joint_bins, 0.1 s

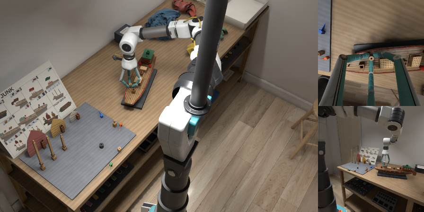R joints 58 67 -79 81 -100 70 -53, 486 -440 97, -1 0 -100, -38 -92 1, 14, tips 0 -12 199, 12 7 199, -13 8 199. Torso joints 522. Base. Camera -233 734 1524, 27 -59 -76, -89 -46 5

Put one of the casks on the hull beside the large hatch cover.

128 128 128 128 128 128 128 0 128 126 129 131 129 129 125 130 129 128 128 128 128
